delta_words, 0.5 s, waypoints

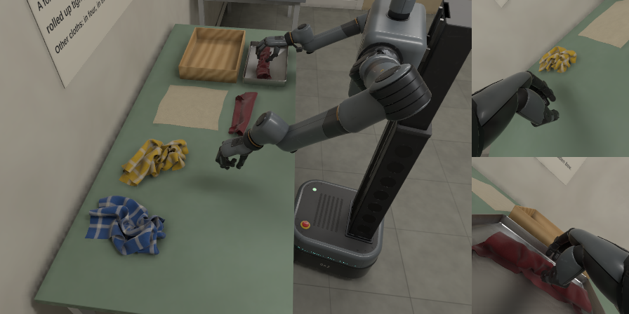R 141 920 1519, -45 89 3, -89 -45 7, 32, tips 17 23 123, 26 71 124, 6 71 124, -15 71 121. L -3 836 746, -1 100 0, 98 1 -17, 19, tips 16 -29 124, 25 -65 124, 6 -64 124, -13 -40 66. Base. Camera 963, 1 73 68, 100 -1 0

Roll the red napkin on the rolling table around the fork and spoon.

R right 4 up 31 near 5 tipright 5t500500500i500500500m500500500r500500500 L right 0 cw 1 close 1t500500500i500500500m500500500r500500500 B500500499
